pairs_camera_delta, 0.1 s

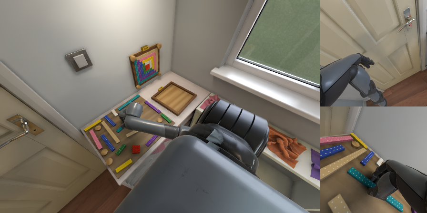R -217 101 778, 1 63 78, -78 -48 39, 18, tips 16 28 124, 25 63 125, 6 63 125, -13 41 66. L -643 374 216, 0 63 78, 77 50 -40, 96, tips 17 13 122, 29 -106 123, 6 -107 125, -18 -107 121. Base. Head -50 51. Camera 693, 0 -63 -78

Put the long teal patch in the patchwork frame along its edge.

R: position x=+0 y=-3 z=-4 grip=-16 thumb thumb_x=+1 thumb_y=+12 thumb_z=-3 index index_x=-1 index_y=-7 index_z=-1 middle middle_x=+0 middle_y=-4 middle_z=-2 ring ring_x=+0 ring_y=+0 ring_z=-3 | L: position x=+0 y=+0 z=+0 | base forward=+0 left=+0 turn_left=+0.0 | head pan=+0.1 tilt=+0.0
